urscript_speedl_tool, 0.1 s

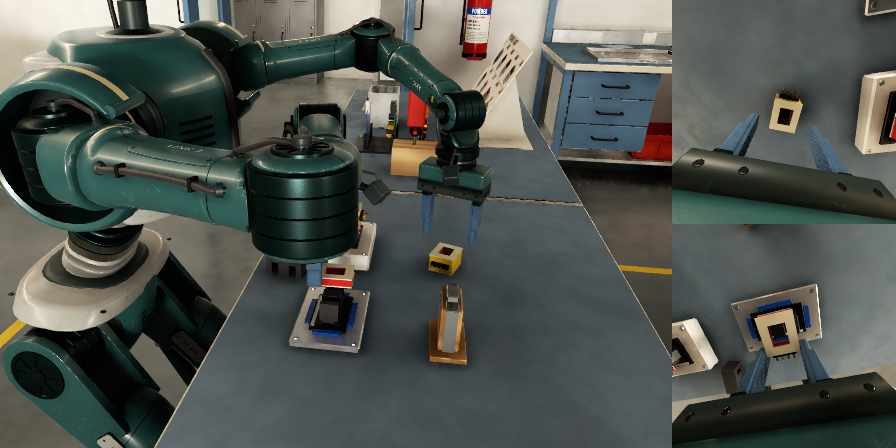R -22 417 723, -1 100 0, -14 0 -99, 42. L 199 436 889, 1 100 0, -87 1 50, 68. Base. Camera 505, 0 43 90, 100 -1 0

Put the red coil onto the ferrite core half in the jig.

speedl(in_tool([-0.007, -0.007, 0.037, 0.00, 0.00, 0.00]), a=5) # right
rq_move(181) # right
speedl(in_tool([0.000, 0.000, 0.000, 0.00, 0.00, 0.00]), a=5) # left
rq_move(96) # left
set_base([0.000, 0.000, 0.00])
